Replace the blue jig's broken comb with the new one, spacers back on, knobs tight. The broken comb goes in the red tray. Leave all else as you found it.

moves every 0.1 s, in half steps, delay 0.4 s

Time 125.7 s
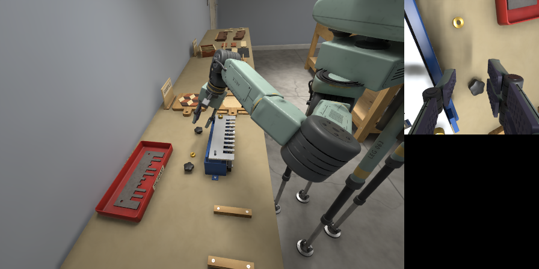C540 R491606395462592507414462536039e548562309

R481556478497492464500
R488556483499494472500
R494552492498494481500
R498532496
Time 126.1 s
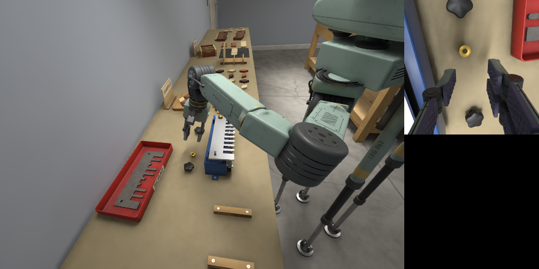C540 R482616385481598502405481525039e546566310

hold
hold
hold
R498514501
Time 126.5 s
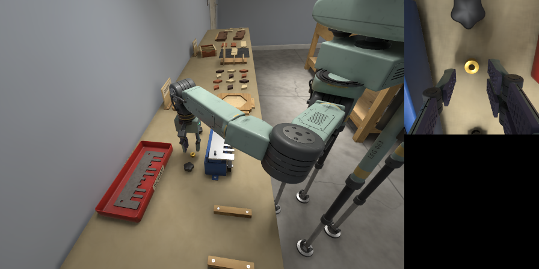C540 R480627382500600500402500521039e539568314

R498528501
R500536500
R499532498
R500518500
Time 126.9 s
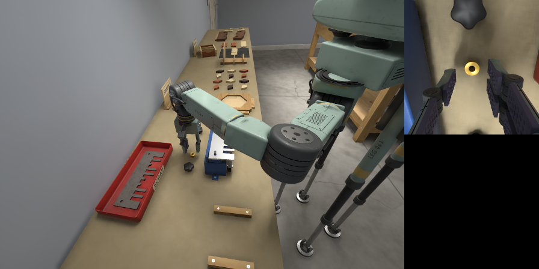C540 R480628382500600500402500521039e539569314

hold
hold
R500500500500500500461
hold
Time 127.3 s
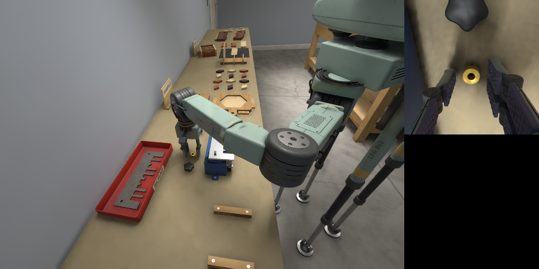C540 R479634382500600500402500521039e538572314

hold
hold
hold
hold
hold
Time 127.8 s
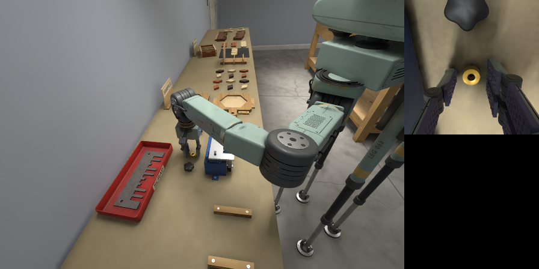C540 R479635382500600500402500521034e538572314

hold
hold
hold
R500496500
